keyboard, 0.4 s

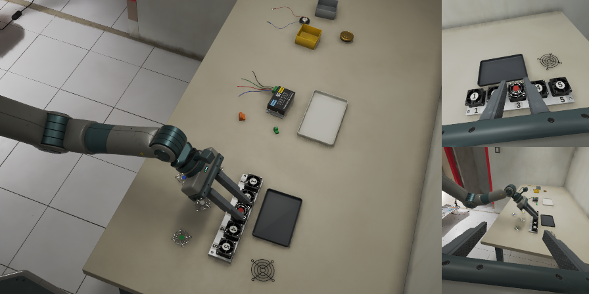R -94 980 294, 14 35 93, 98 11 -19, 128. L 124 1202 694, 72 64 -27, -35 0 -93, 39. Camera 1261, 5 81 59, 100 -6 0

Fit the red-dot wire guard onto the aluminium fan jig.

L> f5 x4
